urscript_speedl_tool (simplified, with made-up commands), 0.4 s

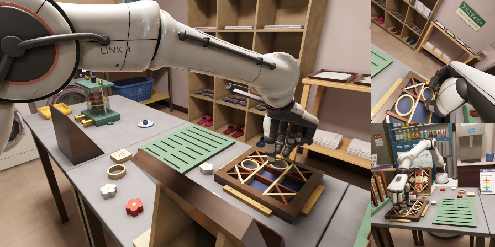R 265 346 556, 2 100 2, 76 -3 65, 36, tips 22 37 177, 34 95 178, 9 95 178, -14 57 94, -30 56 84. Base. Camera 416, -1 40 92, 100 2 0

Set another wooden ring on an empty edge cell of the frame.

speedl(in_tool([0.022, -0.166, -0.008, 0.01, -0.03, 0.67]), a=5)
rq_move(147)
set_thumb([0.000, -0.013, -0.001])
set_index([0.000, 0.013, 0.000])
set_middle([0.000, 0.013, 0.000])
set_ring([0.000, 0.000, 0.000])
set_little([0.000, 0.000, 0.000])
set_base([0.000, 0.000, 0.000])
